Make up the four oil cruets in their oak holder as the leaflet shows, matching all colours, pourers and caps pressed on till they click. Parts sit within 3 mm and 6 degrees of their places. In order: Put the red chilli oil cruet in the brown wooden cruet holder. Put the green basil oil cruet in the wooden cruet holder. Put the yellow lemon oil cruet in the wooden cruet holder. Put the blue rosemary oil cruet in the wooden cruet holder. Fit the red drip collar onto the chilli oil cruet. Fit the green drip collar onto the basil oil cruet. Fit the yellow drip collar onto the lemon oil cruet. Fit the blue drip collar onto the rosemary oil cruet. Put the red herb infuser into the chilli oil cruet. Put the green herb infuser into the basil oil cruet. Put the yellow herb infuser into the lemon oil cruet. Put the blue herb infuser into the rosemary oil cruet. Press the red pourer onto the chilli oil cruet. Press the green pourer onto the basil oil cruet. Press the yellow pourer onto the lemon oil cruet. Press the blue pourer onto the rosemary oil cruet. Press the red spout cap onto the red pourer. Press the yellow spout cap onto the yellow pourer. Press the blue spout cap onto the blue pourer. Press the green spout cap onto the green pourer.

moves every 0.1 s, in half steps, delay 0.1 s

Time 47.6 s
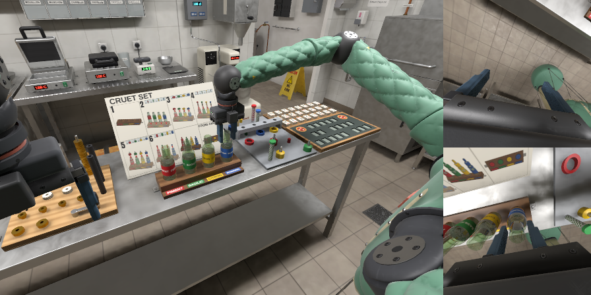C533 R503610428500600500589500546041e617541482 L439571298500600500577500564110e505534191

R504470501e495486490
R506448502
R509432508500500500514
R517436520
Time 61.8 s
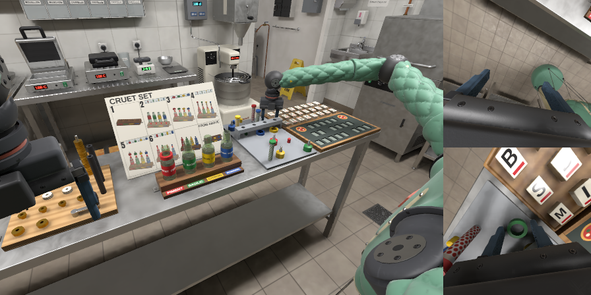C533 R560638515500600500599500486055e685565500 L439571298500600500577500564110e505534191

hold
R503498500500500500460
R501498501500500500460
R501498501499500501460
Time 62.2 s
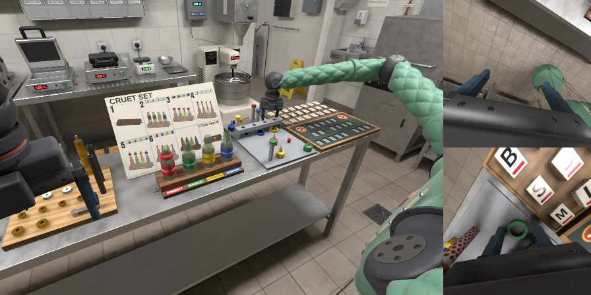C533 R560638515500600500599500486051e685566500 L439571298500600500577500564110e505534191

R501498499499500501460
R504498498500500500490
R504498498500500500490
R503498500500500500490
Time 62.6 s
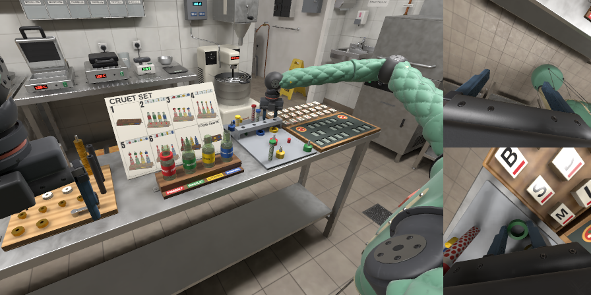C533 R560638515500600500599500486041e685566500 L439571298500600500577500564110e505534191

hold
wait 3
R503484500
R503466500e491486498
R503438500e494474495
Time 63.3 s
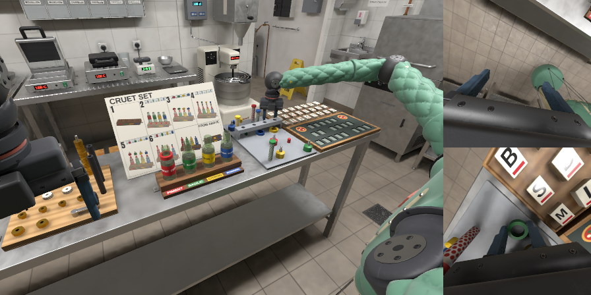C533 R560636515500600500599500486041e685564500 L439571298500600500577500564110e505534191

R501416499e495468493
R501406499e493468493
R503410497e491466492
R494420489501498501500
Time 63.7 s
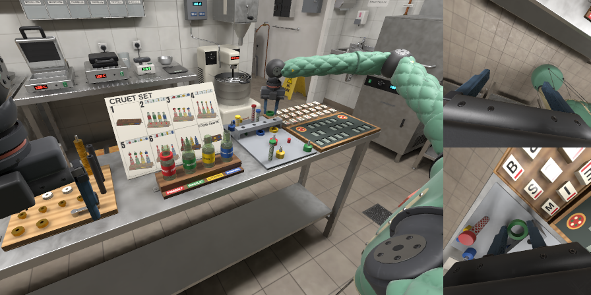C533 R560619515500600500599500487041e686557498 L439571298500600500577500564110e505534191

R482426476503496500500
R463434454504492498500
R448440438504490498500
R438448426506488500500e432464493
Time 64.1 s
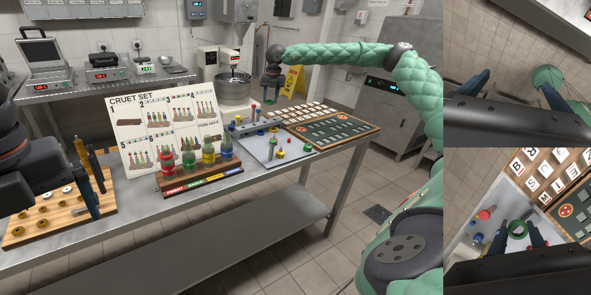C533 R554605508500600502600500491041e679550496 L439571298500600500577500564110e505535191

R436456422506486500500e429462490
R439462421506486500500e429468490
R437466420504486501500e424474489
R436470422506488502500e423472485
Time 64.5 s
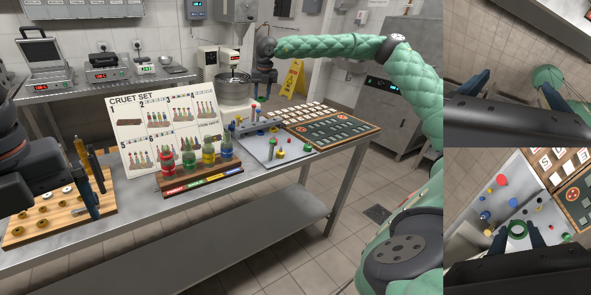C533 R540596492500600506600499500041e665542494 L439571298500600500577500564110e505534191

R434472420506488502500e417474482
R433474419507486501500e415476481
R433476419506486500500e412478478
R433480419504486501500e412478475
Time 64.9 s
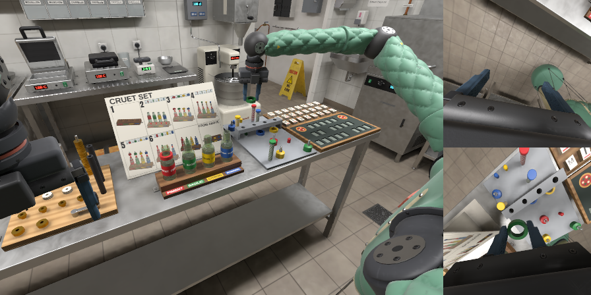C533 R525591475499599511599500510041e649536489 L439571298500600500577500564110e505534191

R433482419506486502500
R433482416506486502500
R433484419506486502500
R433486419506486502500e411484461
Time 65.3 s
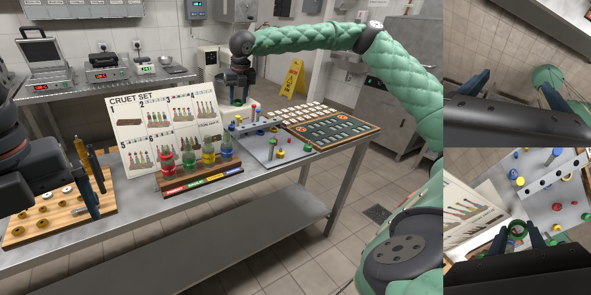C533 R510587457497599515598500520041e632532483 L439571298500600500577500564110e505534191

R433490419506486502500e411484456
R431490418506486502500e410488454
R431492418506486502500e408494453
R431496418507486504500e409496451
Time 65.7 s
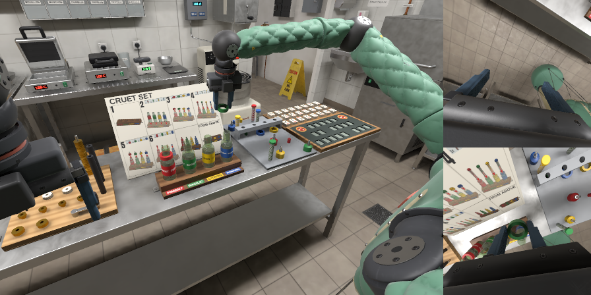C533 R495586440494598519595500530041e615528474 L439571298500600500577500564110e505534191

R431500418507486504500e409502449
R431506415506486502500e410504444
R433512419504486504500
R439520427504488504500
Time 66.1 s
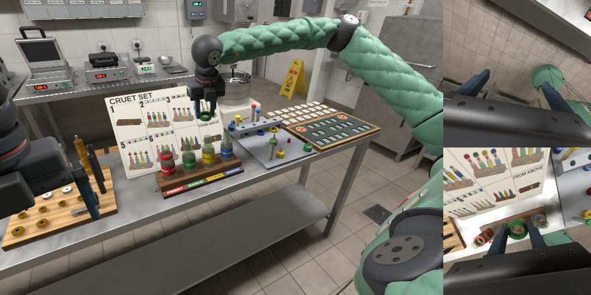C533 R480587422491597522592499539041e598527463 L439571298500600500577500564110e505534191

R451528441504490504500
R468536458503492503500
R483538477
R495530490
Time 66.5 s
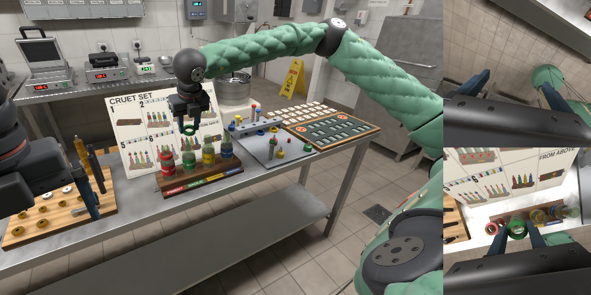C533 R470594411488596524589500545041e589531458 L439571298500600500577500564110e505534192

R503518497
R503508500
R503502500
hold
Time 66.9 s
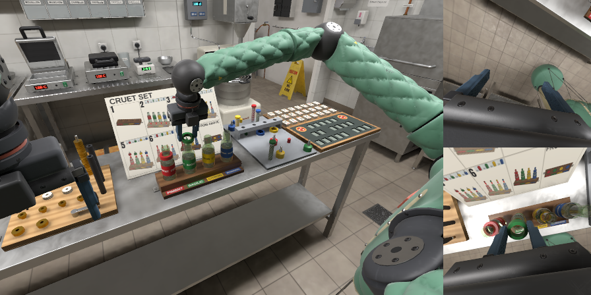C533 R470598411487596524589500546041e588532458 L439571298500600500577500564110e505534191

hold
R504504501
R504510501
R500510506
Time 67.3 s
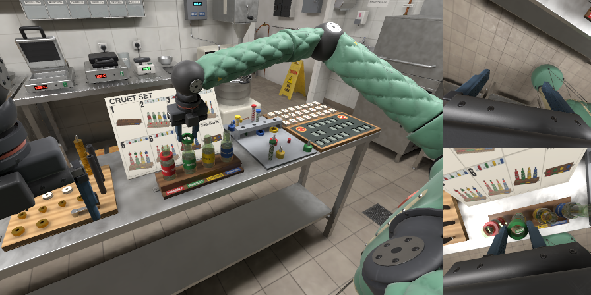C533 R470599411487596524589500546041e588533458 L439571298500600500577500564110e505534191

R498502509499500499500
R499500507487498494500e486524504
R500500503474498487500
R504504501466500484500
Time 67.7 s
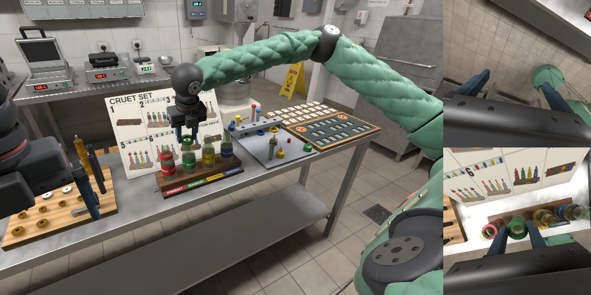C533 R469601412491598518589500546041e587537460 L439571298500600500577500564110e505534191

R506506500468500485500
R504502498480500490500
R503498500493500496500
R503494497
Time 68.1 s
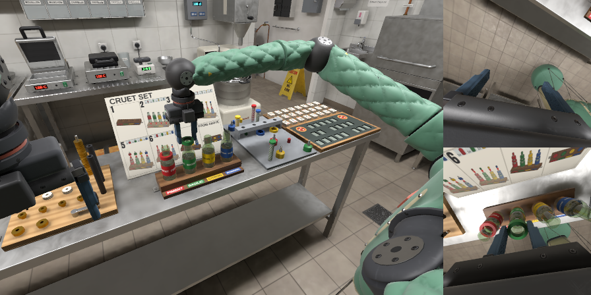C533 R469602412500600500589500546041e586544463 L439571298500600500577500564110e505534191

hold
hold
hold
hold
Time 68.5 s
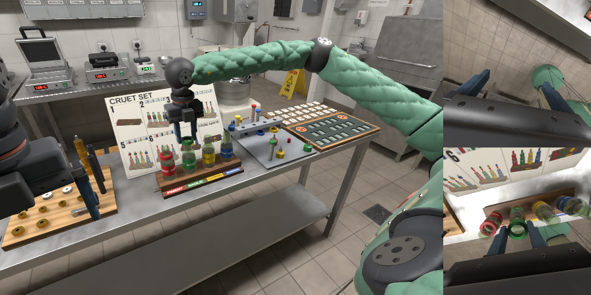C533 R469602412500600500589500546041e586544463 L439571298500600500577500564110e505534191

R504500501
hold
R503498500
hold
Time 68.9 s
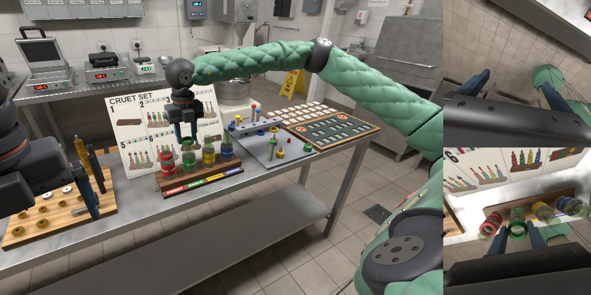C533 R469602412500600500589500546041e586544463 L439571298500600500577500564110e505534191

hold
R504510498
R504524498
R504532498
R503530500
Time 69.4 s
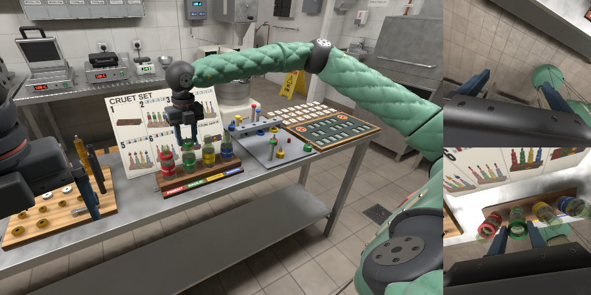C533 R469606412500600500589500546041e585546464 L439571298500600500577500564110e505534191

R503522500
R503514500500500500514
hold
hold
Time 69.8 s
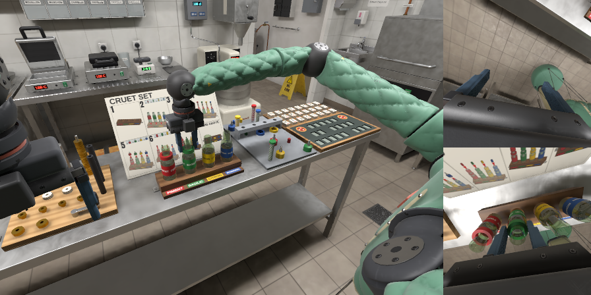C533 R469611412500600500589500546053e585548465 L439571298500600500577500564110e505534191

hold
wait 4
R504496498
hold
hold
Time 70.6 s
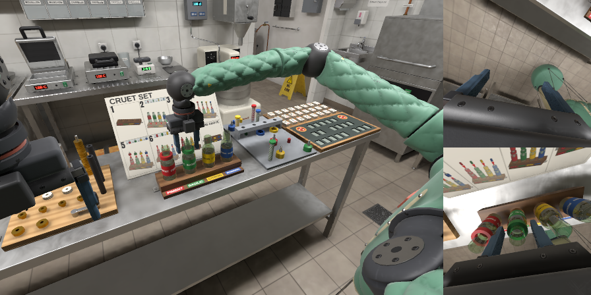C533 R469611412500600500589500546055e585548464 L439571298500600500577500564110e505534191

hold
R503482500
R504466501e492488488
R509444505
R521432513501502501500
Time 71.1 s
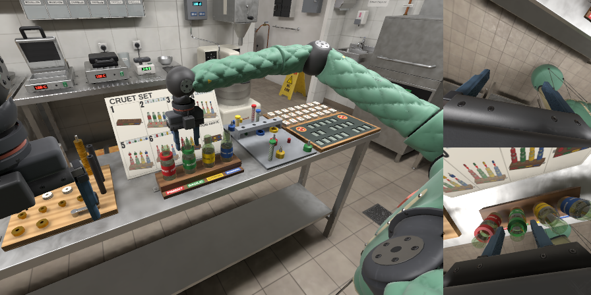C533 R470605412500600500589500546055e586545464 L439571298500600500577500564110e505534191

R544432531503502503500
R565446550506502502497
R580462566507502504500e570476538
R585480567507502504500e576482541
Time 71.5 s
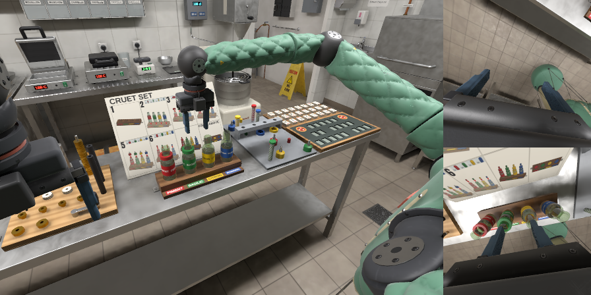C533 R481594422498600504589501545052e599538470 L439571298500600500577500564110e505534191

R588492570509502502500e581492545
R588498570509502502500e581500545
R589504571509502502500e583502542
R591508573509502505500e587504540
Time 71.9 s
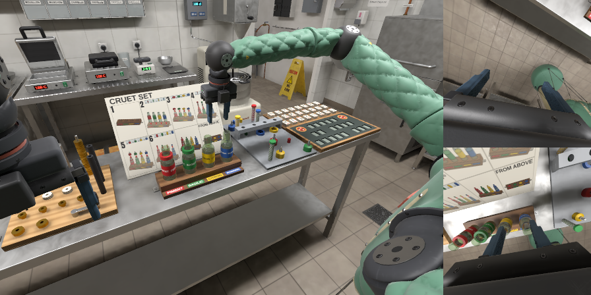C533 R499594436495599510590500544052e619536480 L439571298500600500577500564110e505534191

R591512573509502505500e587508537
R588514570507502504500e584514535
R586518569509504502500e583516531
R586522569509504502500e584520529
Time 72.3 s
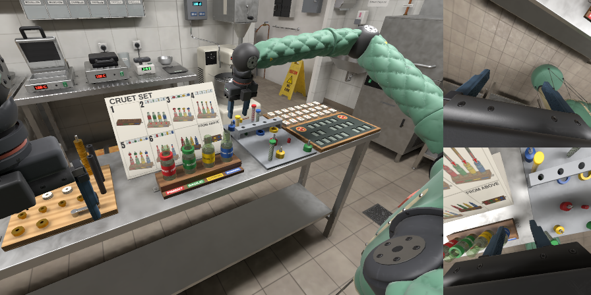C533 R517597452492598516591501542052e640537488 L439571298500600500577500564110e505534191

R588526570509502502500e587522526
R586526569509502502500e586524523
R585528567507502504500e586528520
R585530567507502504500e589530518
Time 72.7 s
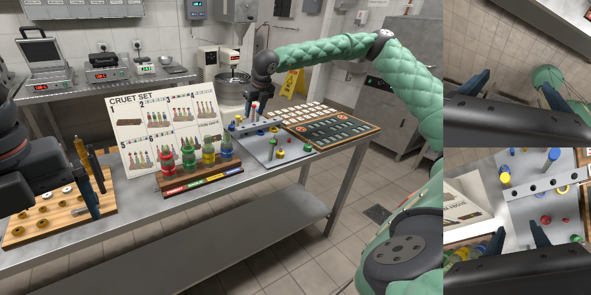C533 R535603466490597522591501541052e661542493 L439571298500600500577500564110e505534191

R585536567509502502500e586534515
R583538566509502502500e584536511
R580544563507502504500e581538508
R577546561507502504500
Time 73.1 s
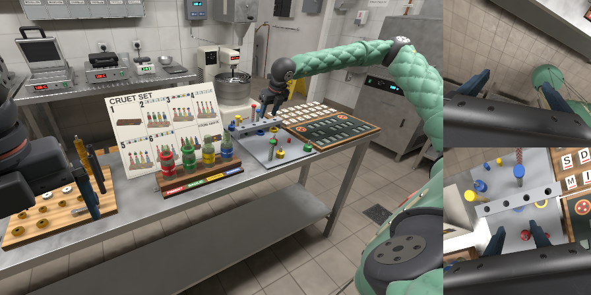C533 R552612480488595527592501540052e681549496 L439571298500600500577500564110e505535191

R568550556507502501500
R558554546504502501500
R537550530504502501500
R524548516
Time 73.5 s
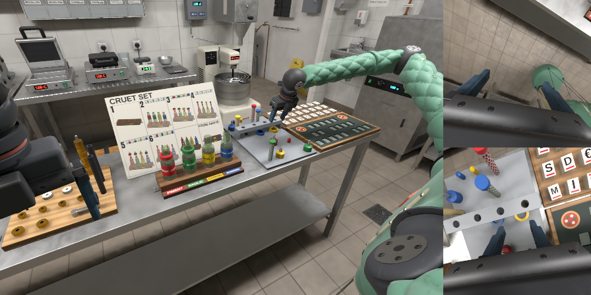C533 R564623490487594531592500538052e694558496 L439571298500600500577500564110e504534191

R510534506e497510503
R506520502e493504502
R503506500
hold
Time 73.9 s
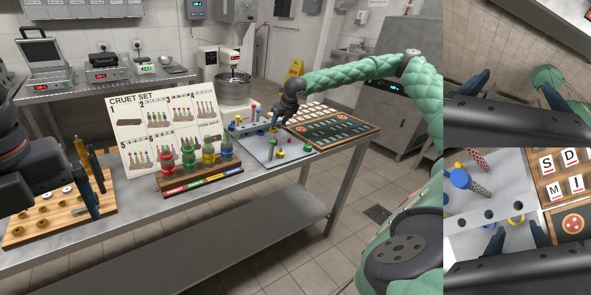C533 R565629491487594532592500538052e695559497 L439571298500600500577500564110e504534191

R503498500
hold
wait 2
R500512503
R498526509
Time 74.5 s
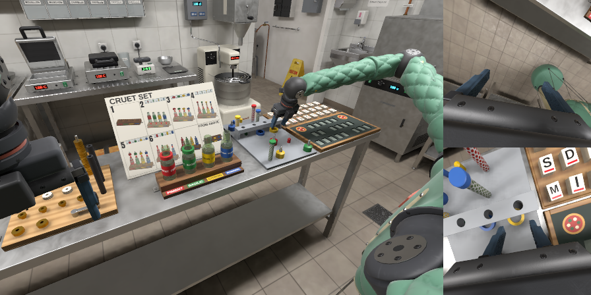C533 R565630491487594532592500538052e695560497 L439571298500600500577500564110e504534191

R498534511
R498532511
R499522507
R500510503
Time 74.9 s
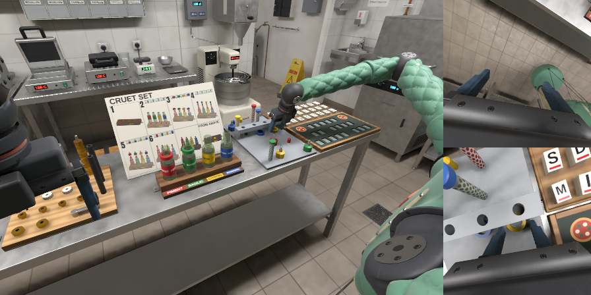C533 R564637494487594532592500538052e693563498 L439571298500600500577500564110e504534191

hold
R503500500
R503500500500500500460
R503498500500500500460
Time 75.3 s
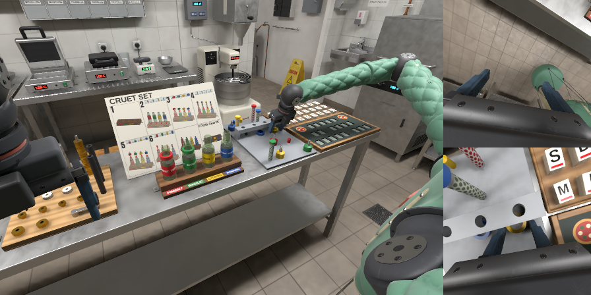C533 R564637494487594532592500538052e693563498 L439571298500600500577500564110e505534191

R503496500500500500460
R503496500500500500490
R503498500500500500490
R501498499500500500490
hold
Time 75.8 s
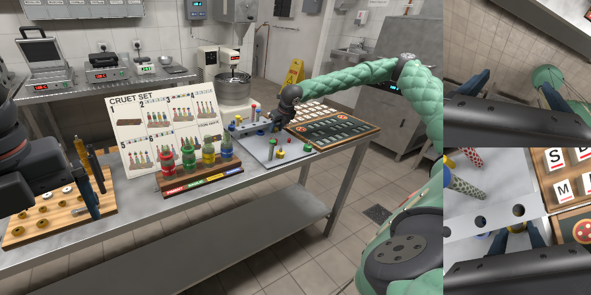C533 R564637494487594532592500538040e693563498 L439571298500600500577500564110e504534191

hold
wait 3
R505496494
R509496487
R513496479
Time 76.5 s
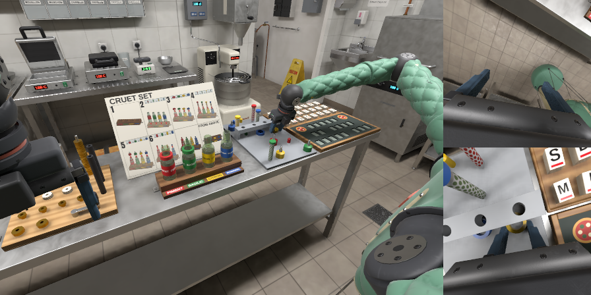C533 R564637492487594532592500538040e693563498 L439571298500600500577500564110e504534191

R514498478
R512498481
R509500487
hold
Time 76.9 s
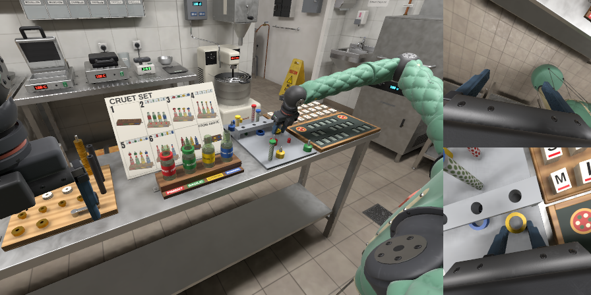C533 R566637488487594532592500538040e695563498 L439571298500600500577500564110e504534191

hold
hold
R503496500500500503516
hold
R503498500500500500500
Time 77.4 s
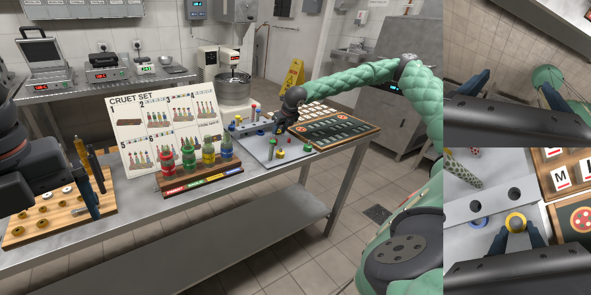C533 R566637488486594532592500538040e695564498 L439571298500600500577500564110e504534191

hold
hold
hold
hold
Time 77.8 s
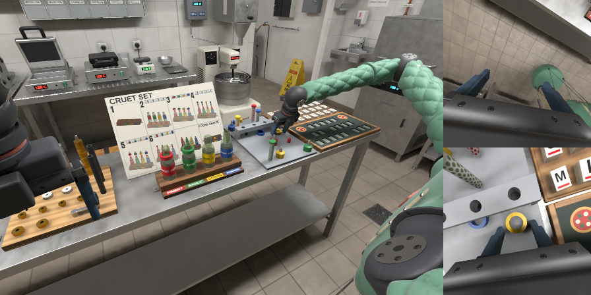C533 R566637488487594532592500538056e695564498 L439571298500600500577500564110e504534191

hold
R504488496e493490499
R505478491
R506466490
R508462488
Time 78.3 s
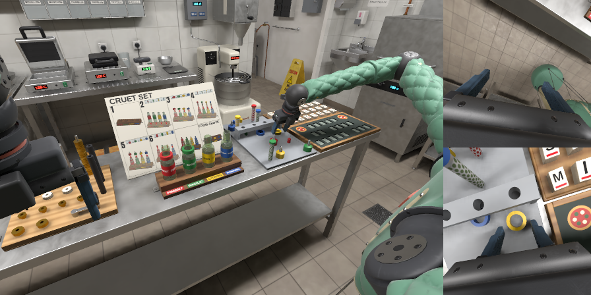C533 R567634487487594532592500538056e696561497 L439571298500600500577500564110e504534191

R506466490
R505478494
R504482498497500500500
R501482501494500498500
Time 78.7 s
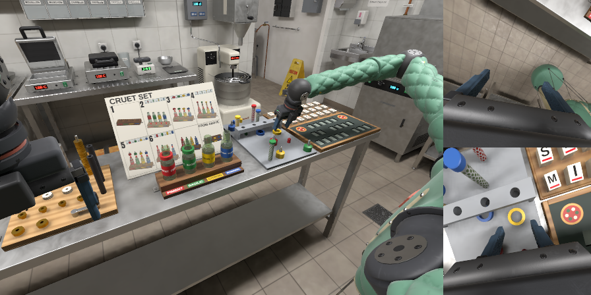C533 R567628486487594531592500538056e697560497 L439571298500600500577500564110e504534191

R500482506488496495500
R499486510481494491500
R498490514474494490500e482500502
R497494516472492489500
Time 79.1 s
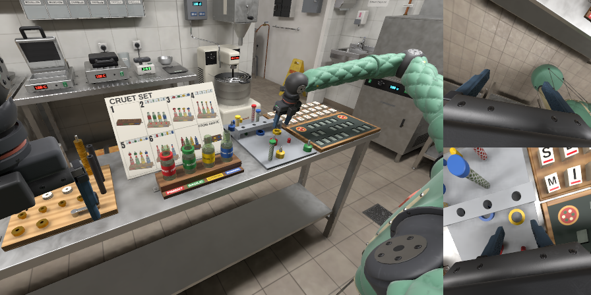C533 R566626488492598516591500542056e696559497 L439571298500600500577500564110e504534191

R497496516475492489500
R498500511480494490500
R499508507484496491500
R500514506488498495500
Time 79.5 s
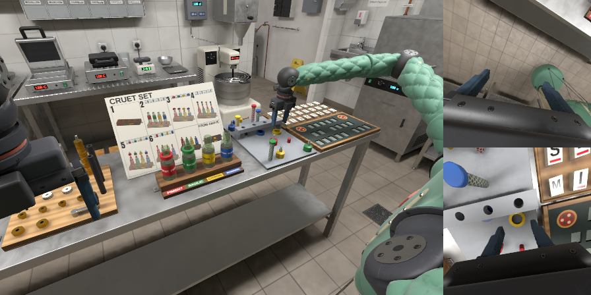C533 R566626490499600502589500545056e692561498 L439571298500600500577500564110e504534191

R503516503
R504512501
R503506500500500500500
hold
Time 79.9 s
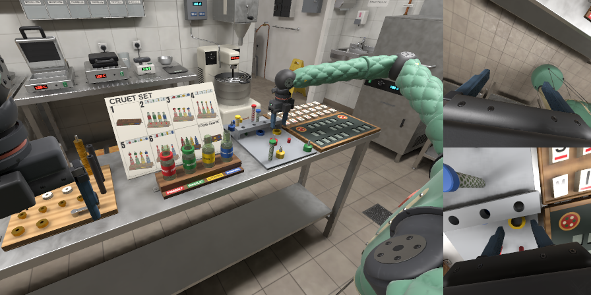C533 R566629491500600500589500546056e692562498 L439571298500600500577500564110e505534191

hold
hold
R503514500
R503528500
R503536500e486508504
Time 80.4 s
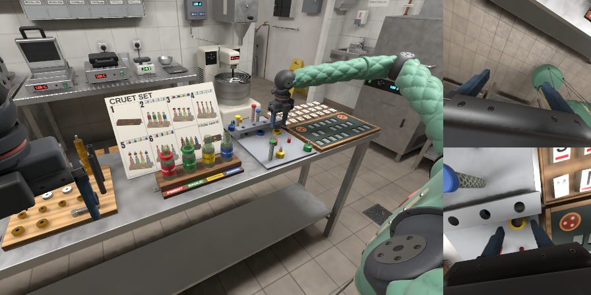C533 R565632491500600500589500546056e691564499 L439571298500600500577500564110e505534191

R503532500e489508503
R503520500
R503510500
hold
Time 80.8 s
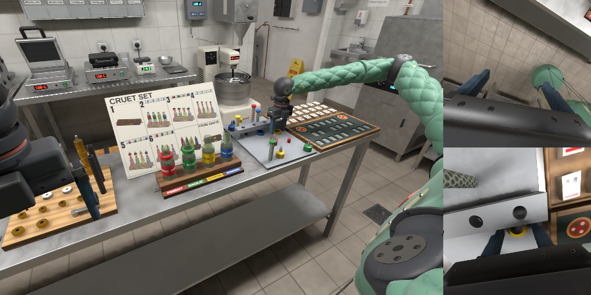C533 R565638491500600500589500546056e691565499 L439571298500600500577500564110e505535191

hold
R503498500500500500460
R503498500500500500460
R503498500500500500460
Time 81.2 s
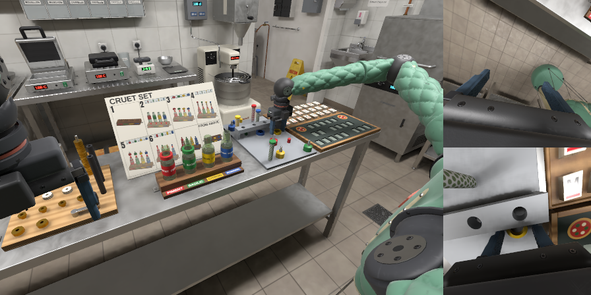C533 R566638491500600500589500546041e691565499 L439571298500600500577500564110e505535191

R503498500500500500460
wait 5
R503484500
R503466500
R503442500
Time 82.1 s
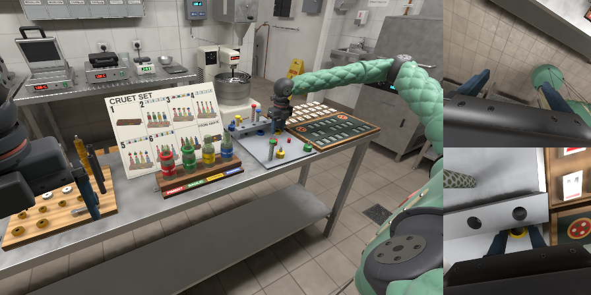C533 R566636491500600500589500546041e691564499 L439571298500600500577500564110e505535191

R500428497
R488422487501500501500e481464494
R473426473
R456432456504500501500
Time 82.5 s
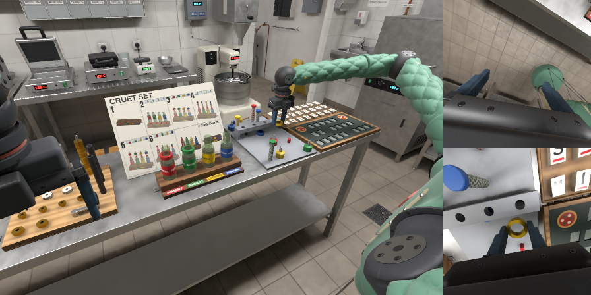C533 R564622489499600501589500546041e689557497 L439571298500600500577500564110e505535191

R440436441506500502500
R429442432507500504500e417454493
R429450432507500504500e414454491
R428454431507500504500e413460489
